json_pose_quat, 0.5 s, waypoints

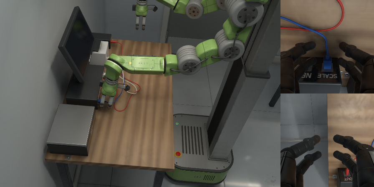R 459 -328 109, 0 0 -100, -1 100 0, 24, tips 19 -20 146, 18 20 146, -18 20 146, -18 -20 146. L 585 229 35, 19 -2 -98, 1 100 -2, 44, tips 18 30 146, 18 -30 146, -18 -30 147, -18 30 147. Base. Camera 419 1145 1086, 0 -69 -73, -100 -7 6
{"right": {"position": [0.459, -0.328, 0.109], "rotation": [0.001, 0.005, -1.000, -0.001], "gripper": 0.024, "thumb": [0.019, -0.020, 0.146], "index": [0.018, 0.020, 0.146], "middle": [-0.018, 0.020, 0.146], "ring": [-0.018, -0.020, 0.146]}, "left": {"position": [0.585, 0.229, 0.035], "rotation": [0.094, 0.003, 0.996, -0.010], "gripper": 0.044, "thumb": [0.018, 0.030, 0.146], "index": [0.018, -0.030, 0.146], "middle": [-0.018, -0.030, 0.147], "ring": [-0.018, 0.030, 0.147]}, "base": [0.000, 0.000, 0.000]}

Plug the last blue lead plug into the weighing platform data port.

{"left": {"position": [0.572, 0.229, 0.090], "gripper": 0.043, "thumb": [0.018, 0.029, 0.146], "middle": [-0.018, -0.029, 0.146], "ring": [-0.018, 0.029, 0.146]}}
